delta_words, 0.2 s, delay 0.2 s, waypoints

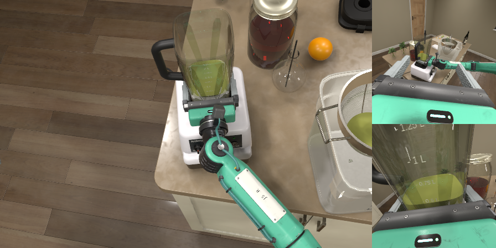R -44 891 535, -7 1 100, 100 0 7, 106. L -403 574 270, 89 21 40, 40 4 -91, 110. Camera 1146, -10 90 42, 99 11 0

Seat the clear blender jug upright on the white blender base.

R left 1 down 5 near 1 tipright 1 close 21 L left 1 near 1 tipaway 0
